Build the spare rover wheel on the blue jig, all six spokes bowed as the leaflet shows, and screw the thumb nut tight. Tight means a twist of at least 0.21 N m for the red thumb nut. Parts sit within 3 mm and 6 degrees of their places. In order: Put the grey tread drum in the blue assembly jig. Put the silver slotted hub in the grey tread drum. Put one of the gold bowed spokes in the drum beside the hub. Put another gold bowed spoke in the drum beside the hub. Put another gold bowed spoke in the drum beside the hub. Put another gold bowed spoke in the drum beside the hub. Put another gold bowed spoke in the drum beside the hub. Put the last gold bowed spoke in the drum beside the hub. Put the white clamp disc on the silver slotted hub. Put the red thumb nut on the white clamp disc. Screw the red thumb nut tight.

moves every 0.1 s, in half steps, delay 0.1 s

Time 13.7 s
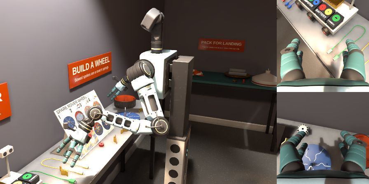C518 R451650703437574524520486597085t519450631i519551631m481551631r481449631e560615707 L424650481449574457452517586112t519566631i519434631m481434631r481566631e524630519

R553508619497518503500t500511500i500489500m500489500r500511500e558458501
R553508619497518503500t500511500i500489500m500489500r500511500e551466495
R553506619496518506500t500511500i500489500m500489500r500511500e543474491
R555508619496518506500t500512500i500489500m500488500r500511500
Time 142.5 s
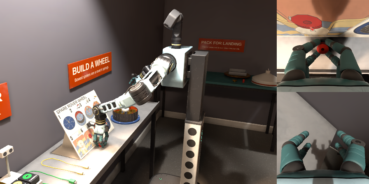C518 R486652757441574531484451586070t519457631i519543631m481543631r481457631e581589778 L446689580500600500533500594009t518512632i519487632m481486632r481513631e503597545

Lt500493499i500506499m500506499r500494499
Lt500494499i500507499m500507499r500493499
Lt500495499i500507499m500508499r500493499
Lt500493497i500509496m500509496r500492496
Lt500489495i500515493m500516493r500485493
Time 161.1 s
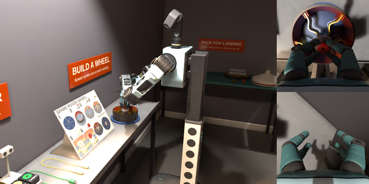C518 R486652758441575531484451586070t519457631i519543631m481543631r481457631e582589778 L475669686499600500534501594012t519514631i519486631m481485631r481514631e490623611

L501498497498630501500t500501500i500504500m500504500r500496500
L501498497500636500500i500499500m500504500r500501500
L501500497499638498500i500499500m500504500
L501500497499638498500m500504500
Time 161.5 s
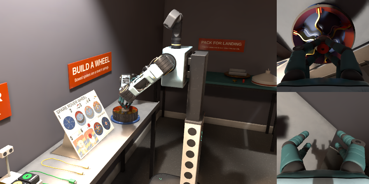C518 R486652758441575531484451586070t519457631i519543631m481543631r481457631e582589778 L475669686499600499588501547011t519514631i519487631m481489631r481513631e485618610

L501498497499638498500m500504500e472466499
L500498500499636498500t500501500m500504500
L500498500499636498500t500498500i500505499m500503499r500496499
L503500501499636498500t500494498i500511496m500507496r500490496
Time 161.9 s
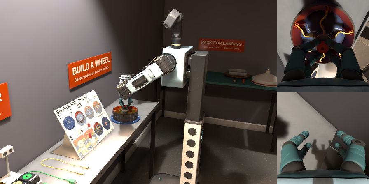C518 R486652757441575531484451586070t519457631i519543631m481543631r481457631e582589778 L475669685499600499595501468014t519515631i519485631m481494631r481514631e481613609

L504500501500638500500t500491496i500516493m500511493r500485494
L504498501500638500500m500511494r500488495e479468505
L504498501499638498500t500492497i500515494
L506496500497638499500
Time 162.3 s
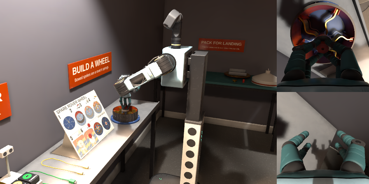C518 R486652758441575531484451586070t519457631i519543631m481543631r481457631e582589778 L475669685499600500542501409009t519512629i519487631m481496629r481508629e477608609

L506496498497638499500
L506498498497638499500
L506498498499638498500
L505498496499638498500e487470507
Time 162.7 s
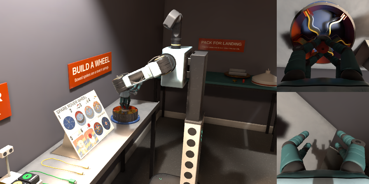C518 R486652758441575531484451586070t519457631i519543631m481543631r481457631e582589778 L475669686499600499454499411008t519512630i519488631m481496629r481508629e474603610

L505498496500638500500
L504498494498636501500
L504498494498636501500
L504498494497638499500
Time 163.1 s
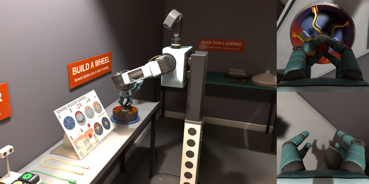C518 R486652758441575531484451586070t519457631i519543631m481543631r481457631e582589778 L475669686499600500407499462008t519512630i519488631m481496629r481508629e473599611

L502498495497638499500
L502498493498638501500
L502498493500636500500e492476507
L500498494500638500500
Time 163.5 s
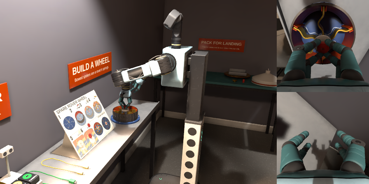C518 R486652758441575531484451586070t519457631i519543631m481543631r481457631e582589778 L475669686499600500409499541008t519512630i519488631m481497629r481508629e472596612

L500498494498638501500t500495498i500510496m500507496r500492497
L501498496498638501500t500498499i500503499m500502499r500497499
L499498496498630501500t500501500i500499500m500499500r500501500
L499498496500592500500t500503500i500497500m500497500r500503500
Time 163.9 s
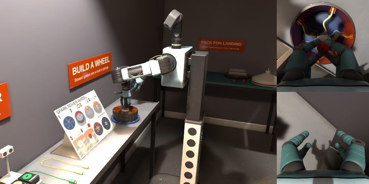C518 R486652758441575531484451586070t519457631i519543631m481543631r481457631e582589778 L476669686499600500467500594009t519513630i519487631m481496629r481509629e470592612

L499498496500548500500t500505500i500495500m500495500r500505500
L499498496500516500500t499509500i500492499m500483501r500509500
Lt499509501i500493500m500479502r500509501
Lt499504501i500496500m500479501r500507501
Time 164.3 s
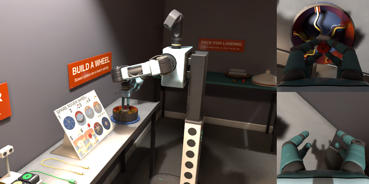C518 R486652758441575531484451586070t519457631i519543631m481543631r481457631e581589778 L476669686499600500497500600022t519520630i519481631m481488629r481515630e470591613

Lt500500501m500491501r500504501
L502498499500476500500m500500501
L502498499500432500500m500504501r500502501e502504499
L501500497501392502500
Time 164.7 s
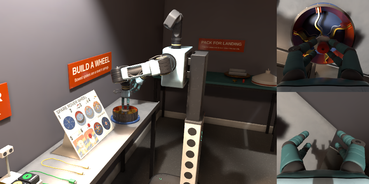C518 R486652758441575531484451586070t519457631i519543631m481543631r481457631e582589778 L475669686499600499490500600027t519522631i519479631m481476631r481520631e470591613

L501500497503370501500m500502500
L501500497503364501500
L501498497503364501500
L501498497502364499500e506518498
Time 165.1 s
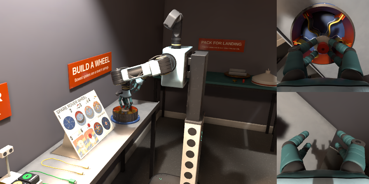C518 R486652758441575531484451586070t519457631i519543631m481543631r481457631e582589778 L475669686499600500419499559026t519521631i519479631m481478631r481521631e471594612

L501500497502364499500
L501500497502362499500
L501500497500362500500
L501498497501362502500e507518502
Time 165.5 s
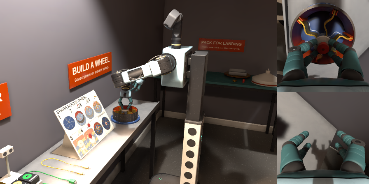C518 R486652758441575531484451586070t519457631i519543631m481543631r481457631e582589778 L475669686499600500402499482026t519521631i519479631m481478631r481521631e472598611

L501500497501364502500
L501500497503364501500
L501500497502364499500
L501498497502362499500
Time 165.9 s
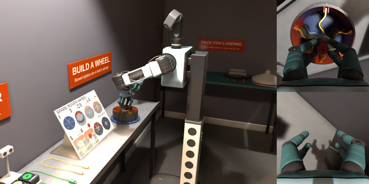C518 R486652758441575531484451586070t519457631i519543631m481543631r481457631e582589778 L475669686499600500436499423026t519521631i519479631m481478631r481521631e473600610

L501498497503362501500
L501500497503362501500e512522498
L501500497501362502500
L501500497503364501500
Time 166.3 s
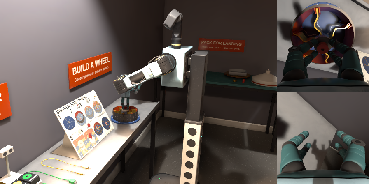C518 R486652758441575531484451586070t519457631i519543631m481543631r481457631e582589778 L475669686499600500512500401026t519521631i519479631m481478631r481521631e476605610

L501498497503364501500
L501498497503364501500
L501500497502362499500
L503500497503362501500e518528502
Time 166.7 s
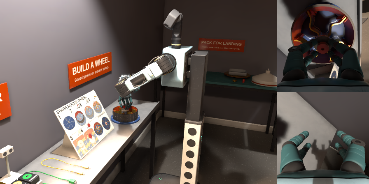C518 R486652758441575531484451586070t519457631i519543631m481543631r481457631e582589778 L475669686499600500580500440026t519521631i519479631m481478631r481521631e478610609

L501500497501362502500
L501500497501364502500
L501500497503364501500
L503500497503364501500t500494500i500505500m500506500r500494500
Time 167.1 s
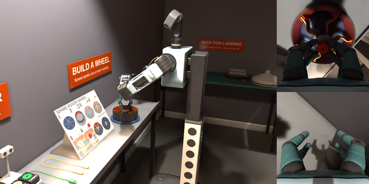C518 R486652758441575531484451586070t519457631i519543631m481543631r481457631e582589778 L475669686499600499599501517026t519521631i519479631m481478631r481521631e482615609

L503498497503362501500e528528507
L501498497501362502500t500494500r500494500
L501500497501362502500t500494500i500505500m500506500r500494500
L501500497500412500500t500494500i500504500m500505500r500494500
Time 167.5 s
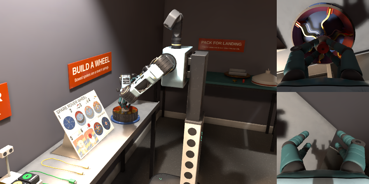C518 R486652758441574531484451586070t519457631i519543631m481543631r481457631e582589778 L475669686499600500555501583016t519515631i519483631m481483631r481516631e487620610

L503500497500498500500t500500499i500505500m500506500r500494500
L501500497500578500500t500502500i500505500m500506500r500494500e475478496
L501500497500622500500i500499500m500506500r500494500
L501500497498634501500t500501500i500499500m500506500r500493499
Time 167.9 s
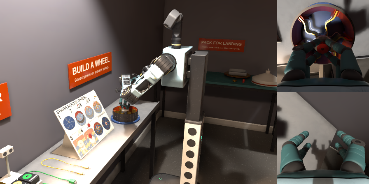C518 R486652758441575531484451586070t519457631i519543631m481543631r481457631e582589778 L475669686499600500555501583011t519514631i519487631m481490631r481510632e489622611

L501498497498638501500t500498499i500503499m500502499r500497498
L499498498500638500500t500495498i500510497m500506497r500492496
L497498499499638498500t500491497i500515494m500511494r500487493e470464498
L500498500499638498500t500490496i500516493m500513493r500485492
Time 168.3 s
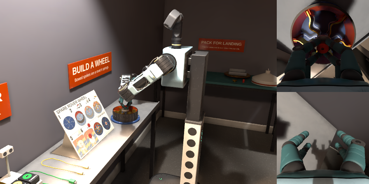C518 R486652757441575531484451586070t519457631i519543631m481543631r481457631e582589778 L475669685498600499598502519010t519513631i519487631m481493631r481508631e483616609

L500498500499638498500
L502498499499638498500r500485493
L502498499497638499500
L503496501497638499500i500515494r500486493
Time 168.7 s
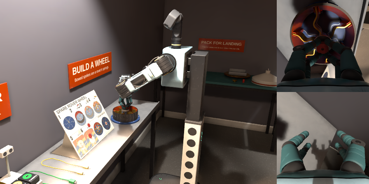C518 R486652757441575531484451586070t519457631i519543631m481543631r481457631e582589778 L475669685499600500575501434007t519511630i519488631m481495630r481507631e478610609

L503496501497638499500e480466505
L504498501499638498500
L504498499499638498500
L504498499499638498500
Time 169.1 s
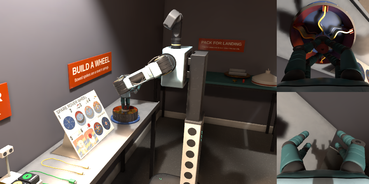C518 R486652757441575531484451586070t519457631i519543631m481543631r481457631e582589778 L475669685499600499514500401007t519511630i519488631m481495630r481507631e476606610

L506496498498638501500
L506498498498638501500e487470507
L506498498498638501500m500510495
L505498496497638499500
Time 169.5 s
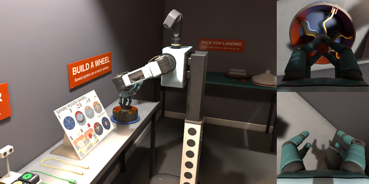C518 R486652758441575531484451586070t519457631i519543631m481543631r481457631e582589778 L475669686499600500438499422007t519511630i519488631m481495630r481507631e474602610

L505498496497638499500
L505498496497638499500
L504498494499638498500
L504498494499638498500
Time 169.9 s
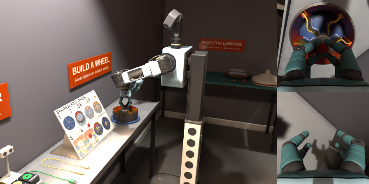C518 R486652758441575531484451586070t519457631i519543631m481543631r481457631e582589778 L475669686499600499400499491007t519511630i519488631m481495630r481507631e472598611

L504498494500638500500e491474505
L502498495498638501500
L502498495498638501500
L502498495498638501500t500496499i500507497m500505498r500492497
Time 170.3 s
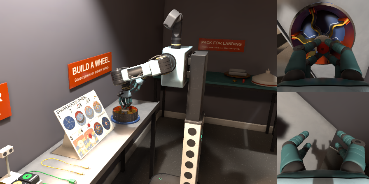C518 R486652758441575531484451586070t519457631i519543631m481543631r481457631e582589778 L475669686499600500432500574007t519512630i519488631m481495630r481507631e471593612

L501498496500636500500t499500500i500501500m500499500r500501500
L501498496500612500500t500502500i500498500m500498500r500502500
L501498496500570500500t500504500i500496500m500496500r500504500
L499498496t500510500i500491500m500486501r500513500
